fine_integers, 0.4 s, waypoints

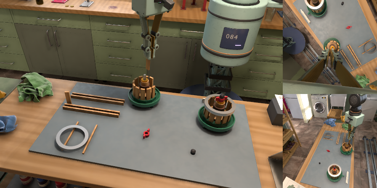R 555 -394 241, 1 -2 -100, 72 -70 2, 6. Camera 1368 -293 687, -77 -12 -62, -17 99 1
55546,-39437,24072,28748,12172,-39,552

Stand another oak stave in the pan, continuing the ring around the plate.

55073,-36645,16048,30072,8971,54,0
